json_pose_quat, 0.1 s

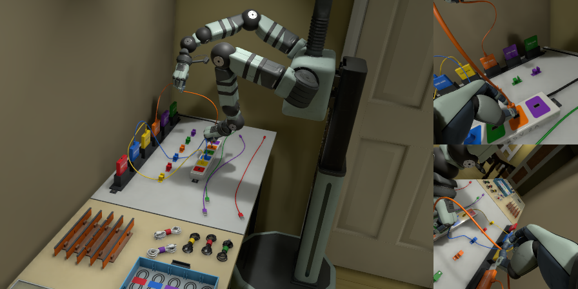R 555 30 261, 0 0 -100, 2 100 0, 0, tips 14 33 91, 16 44 92, 5 38 53, -8 36 47. L 406 27 66, 5 -48 -88, -100 -8 -1, 0, tips 12 -30 104, 14 -46 106, 6 -38 54, -8 -36 48. Base. Camera 52 1710 945, 17 -87 -46, -97 -24 10
{"right": {"position": [0.555, 0.030, 0.261], "rotation": [0.001, -0.009, -1.000, 0.000], "gripper": 0.000, "thumb": [0.014, 0.033, 0.091], "index": [0.016, 0.044, 0.092], "middle": [0.005, 0.038, 0.053], "ring": [-0.008, 0.036, 0.047]}, "left": {"position": [0.406, 0.027, 0.066], "rotation": [0.163, 0.711, -0.657, 0.187], "gripper": 0.000, "thumb": [0.012, -0.030, 0.104], "index": [0.014, -0.046, 0.106], "middle": [0.006, -0.038, 0.054], "ring": [-0.008, -0.036, 0.048]}, "base": [0.000, 0.000, 0.000]}

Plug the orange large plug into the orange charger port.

{"right": {"thumb": [0.016, 0.040, 0.087], "index": [0.017, 0.037, 0.088], "middle": [0.005, 0.037, 0.053]}, "left": {"position": [0.404, 0.027, 0.059], "rotation": [0.164, 0.710, -0.657, 0.191], "thumb": [0.013, -0.037, 0.102], "index": [0.015, -0.039, 0.103]}}
